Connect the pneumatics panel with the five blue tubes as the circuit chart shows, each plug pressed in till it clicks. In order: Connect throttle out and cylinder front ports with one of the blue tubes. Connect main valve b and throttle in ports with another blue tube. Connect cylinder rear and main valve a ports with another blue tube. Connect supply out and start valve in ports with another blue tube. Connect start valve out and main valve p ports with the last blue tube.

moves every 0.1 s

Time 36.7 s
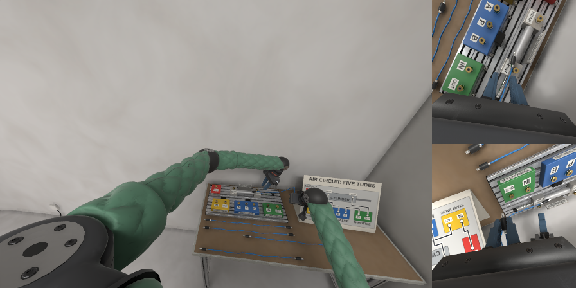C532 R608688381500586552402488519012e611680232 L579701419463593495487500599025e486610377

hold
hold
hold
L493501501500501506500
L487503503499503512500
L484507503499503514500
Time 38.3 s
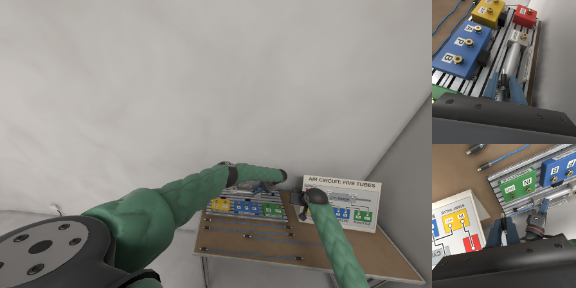C532 R608688381500586552403488519012e611680232 L565717423428570498497500600025e507619364

L498499498500500500475
hold
hold
hold
hold
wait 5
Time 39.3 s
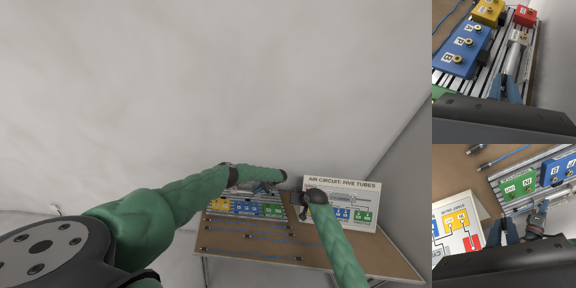C532 R608688381500586552403488519012e611680232 L565717423428570498497500600012e508619364

L498494499500499499500
R498498500 L498489499
R497498501 L498484499503498497500e500492504
R497498501501501500500 L498482499505496493500
R497497501 L498481500507493489500
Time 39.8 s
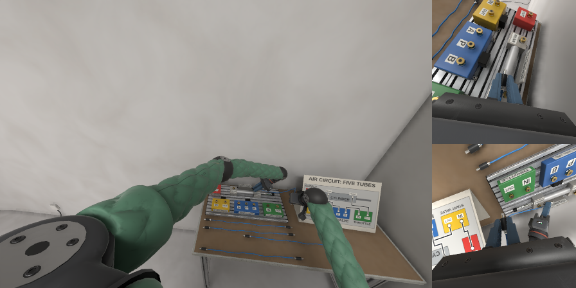C532 R608687381500585552403488519012e610680232 L565711423432573499494496600012e500614370

R496497500501501501500 L498481501509490486500
R496497501502502501500 L498483501511488484500
R496498501 L498485501513488483500
R495498501502502500500 L499486500513488482500
R495498501502502501500 L500485500513487481500e466496510
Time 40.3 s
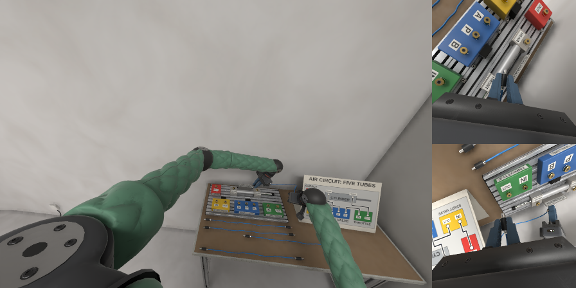C532 R607687382500584554403486521012e609681231 L565704424453588505473481594012e476609380

R494499502501502501500 L502487499513487482500e470497507
R494500503501502500500 L503488499513488482500
R493502504502502500500 L503489499513488482500
R493502504502502501500 L503489498513488482500
R493503504502502501500 L504491497513488482500
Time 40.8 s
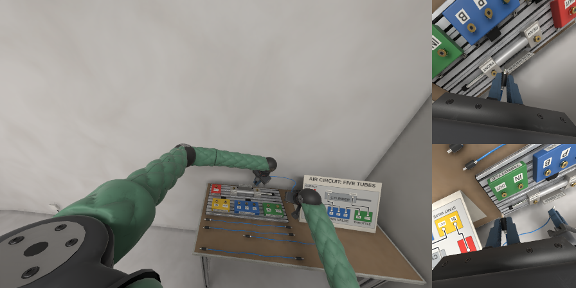C532 R603688384501582557404484525012e605683232 L567697424485596523441473576012e456608384

R492504504 L504492497513488482500
R491505504502501501500 L505492497513488482500
R492506505502502501500 L505494496514488482500e485511496
R493508504503502499500 L505497497514489482500e488512495
R494511504504502497500 L505500497514490481500
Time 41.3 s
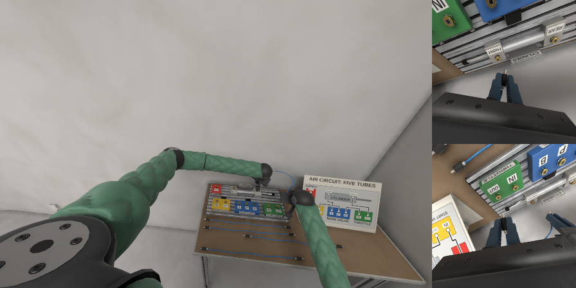C532 R599692387502580560405483527012e601685233 L570694423509588546418480554012e443613382

R496515504507501493500 L504506498514492481500
R498517504509501489500 L503511499514495481500
R500520504510500487500 L503517502513497483500
R501519505510500488500 L504519505511499486500
R503520507508500491500 L505520506508500490500e503520490
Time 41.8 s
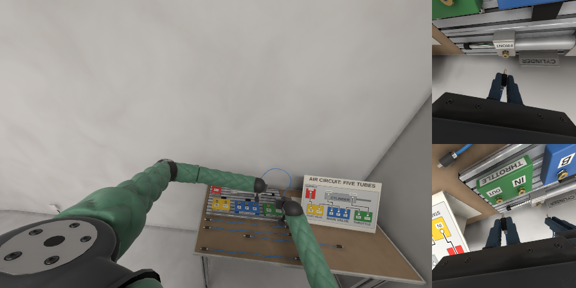C532 R598702391517568571404496527012e596688227 L572702425529569566410497542012e436626375

R503515508505500494500 L504516507505501494500
R503511507 L503511507
R502506504 L503506504
R501502501 L502502501
hold
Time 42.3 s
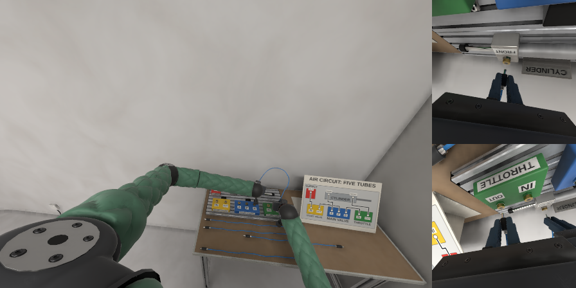C532 R599708394520564574404500527012e594689227 L573708428533564569410500543012e437630373

hold
hold
R501498499
hold
R502499499
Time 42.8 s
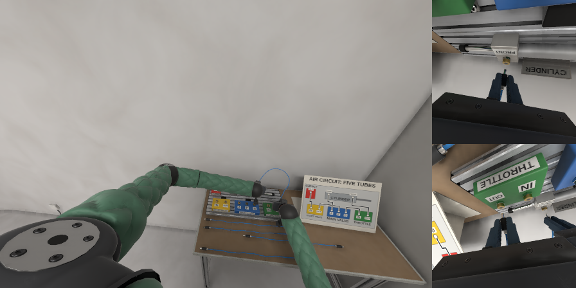C532 R599708394520564574404500527012e594689228 L573708428533564569410500543012e437630374

R502499499 L502498498
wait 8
R500498498
hold
hold
hold
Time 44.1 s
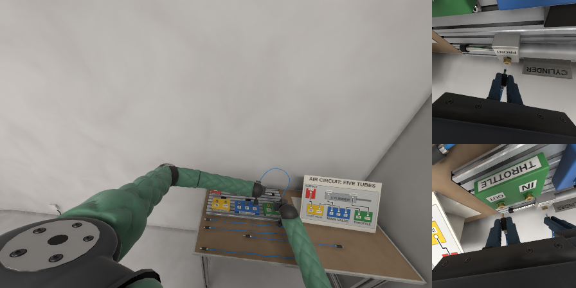C532 R599708394520564574404500527012e595688228 L574708428533564569410500543012e437630373

R499502498 L500503499
R499506498 L500508499
R500507499 L500508498
R500506499 L500505498
R500504498 L500503499
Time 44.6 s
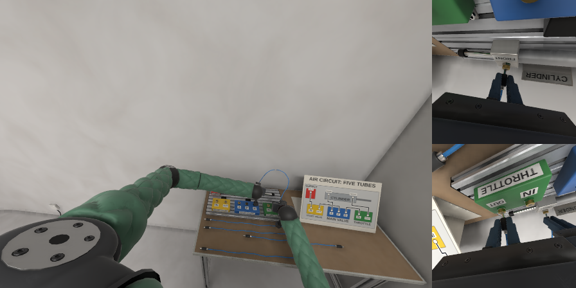C532 R599711394520564574404500527012e594689227 L574711428533564569410500543012e438632372

R500503498 L500503499
R500502499 L500504499
hold
hold
hold
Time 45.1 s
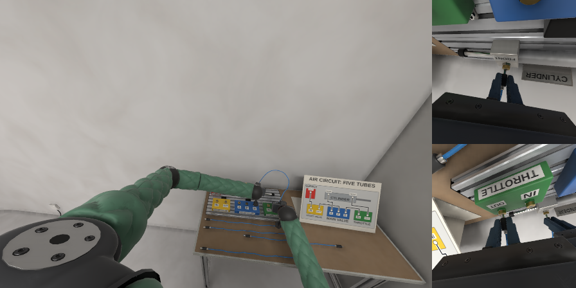C532 R600712395521564574404500527012e594689228 L574711429533563570410500543012e438632373

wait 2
L500502499
hold
L500502500
L500501500
L501501499
L501501498
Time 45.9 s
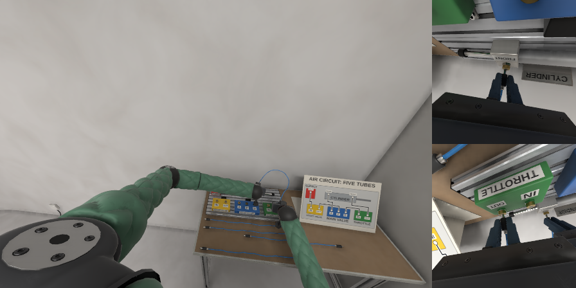C532 R599712395521564574404500527012e594689228 L574711428533564569410500543012e438632373

hold
L500501498
L499501497
hold
hold
L498501498
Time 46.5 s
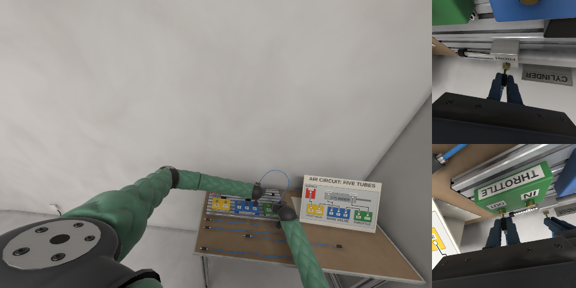C532 R599712394520564574404500527012e594689228 L574711428533563570410500543012e438632372

hold
L498501499
L498501500
L499501500
L500501501
L499501500
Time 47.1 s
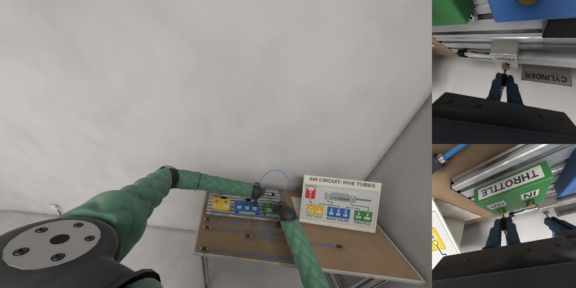C532 R599712395521564574404500527012e593689228 L573711428533564569410500543012e438632373

hold
L499502499
L500501499500501501500
hold
L500500500500501500500
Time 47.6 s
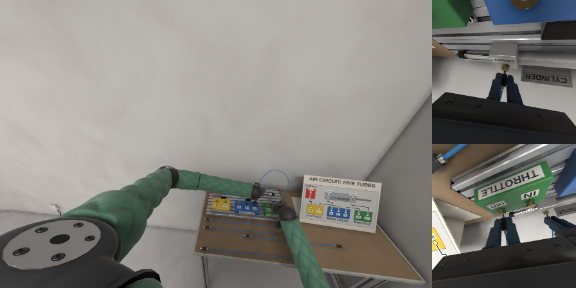C532 R599712395521564574404500527012e593689228 L573712428534564568410500544012e437632372

L500500499499501500500
L500501499
L500502498499500501500
L500504498498500501500
L500503498
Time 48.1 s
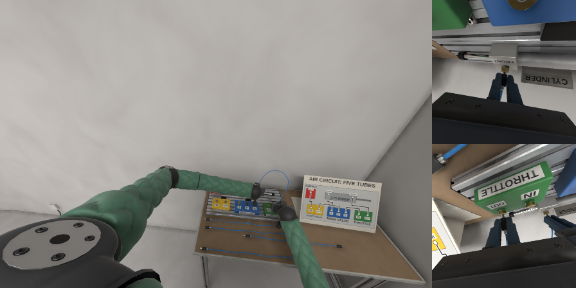C532 R599712394521564574404500527012e593689228 L573713428535565567411501545012e437632372

L500504498
L500505498498500500500
L500506498
L500507498
hold
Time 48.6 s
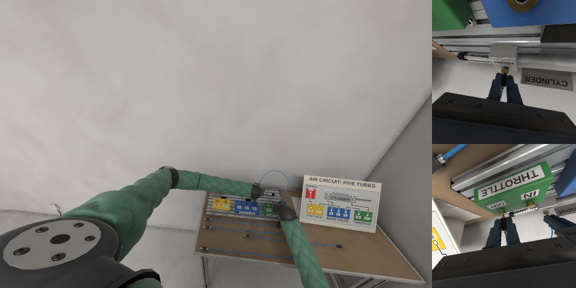C532 R600712395521564574404500527012e594689228 L574714428535566567411502545012e438633372

L500505498
L500505498
hold
L500506498
L500507498499501501500
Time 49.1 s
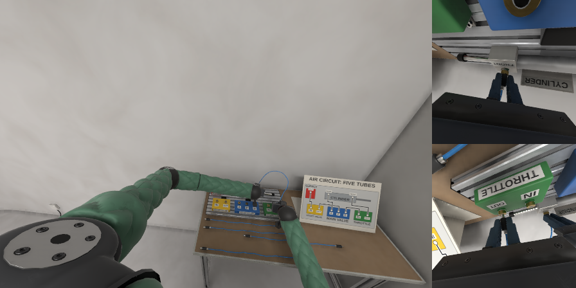C532 R600712395521564574404500527012e594689228 L574714428535566567411502545012e438633372

R500499499500500500500 L500499499500500500500
hold
hold
hold
hold
R501502499 L501499499
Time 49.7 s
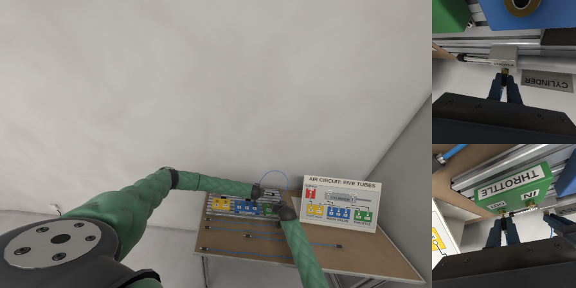C532 R599712394521564574404500527012e593689227 L573714428535566567411502545012e437633372

R501505499
R501507499
R500507499 L501500499
R500508499
R501508499
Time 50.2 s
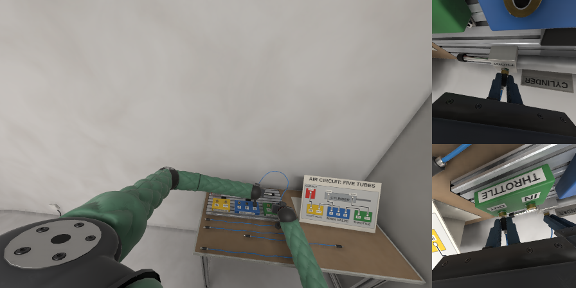C532 R600713395521563575404500527012e593689228 L574714428535566567411501545012e438634372

hold
R501503499
R500499499
R500496499 L501499499
R500495499
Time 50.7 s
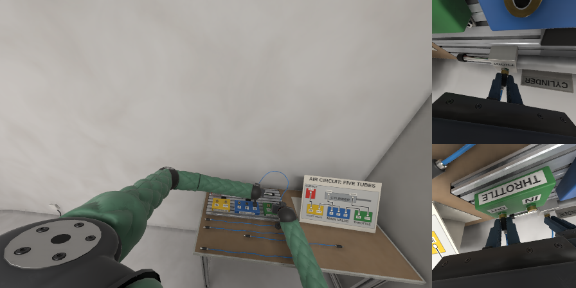C532 R599714394521564574404500527012e593689227 L574714428535566567411501545012e437633372

hold
hold
R500497499501500500512 L501500499500500500512
R500498499
hold
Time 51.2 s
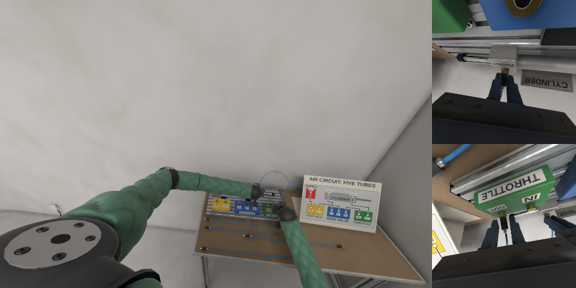C532 R599714394521564574404500527024e593689227 L573714428535566567411501545012e437633371

hold
L500499499
hold
hold
hold
hold
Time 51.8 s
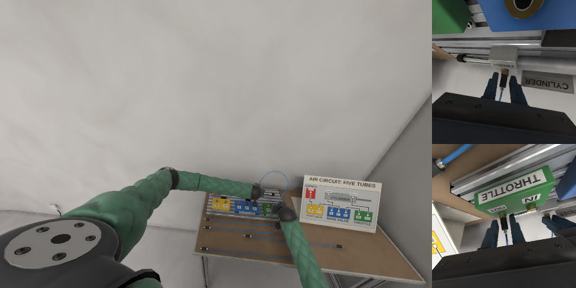C532 R599714394521564574404500527024e593689227 L573715428535566567411502545024e437634371

R500495494 L498495495
R498491489 L496490490
R496485482500499499500 L492483484500501500500
R496480476499498499500 L490479478499502502500e489490505
R499479472496495497500 L488477474498504504500e489485507
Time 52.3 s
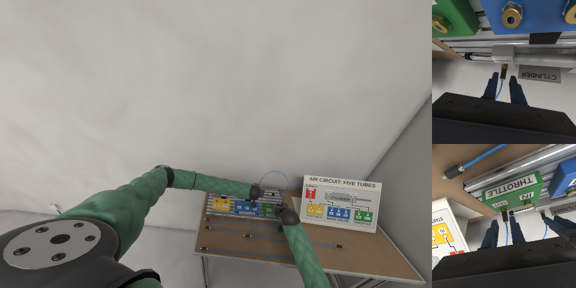C532 R598708387520564574403501525024e595690221 L570709422535567566411501546024e432631372

R504482471493491495500 L488478471497506507500e490482508
R512488473490487493500 L489482472495509510500e494479510
R518495476487484492500 L492488472493512513500e499478512
R524499479485482491500 L492491473492513515500e503478512
R525501481485481491500 L493495472492513515500e506480510
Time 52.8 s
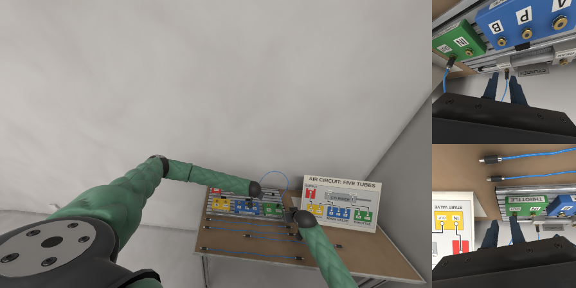C532 R606704373512577563402519496024e617682215 L564701406531581551424489564024e426620378

R527501482485481490500 L493497470492514515500e509482509
R527501481485481490500 L493499469492514515500e512484509
R527502481485481490500 L493501469492514515500e515487508
R528503482485481491500 L494502469492514515500e518489507
R528503482485481491500 L494503470492513515500e520491506
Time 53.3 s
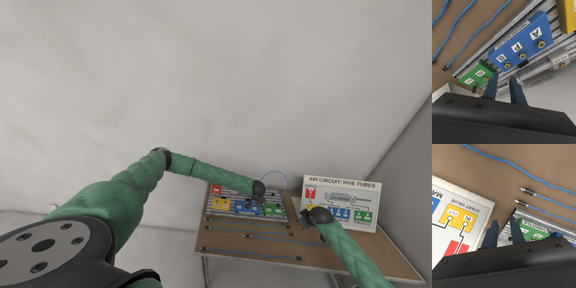C532 R619706365509589545414530459024e640666216 L561701391519592533444482581024e430611382

R529504482485481490500 L494504470492513515500e522493505
R528504483485482490500 L494505471492513515500e523495504
R528503483485482490500 L494506470492514515500e525498503
R528503483485482490500 L494506471492514515500e527498503
R528503483485482490500 L494507471492513514500
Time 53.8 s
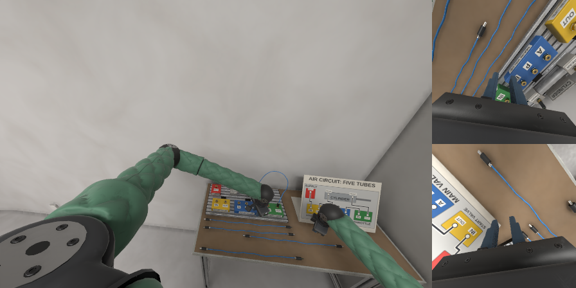C532 R634709356515596523440527425024e653653219 L557705375499599516472484595024e440608384

R528504484485482490500 L494506472492513514500
R528504484486482491500 L493507473492513515500
R528504484486482491500 L492507473493513515500
R528503484486482490500 L492507473493513514500
R525503486487484491500 L493506476493512513500e529503497
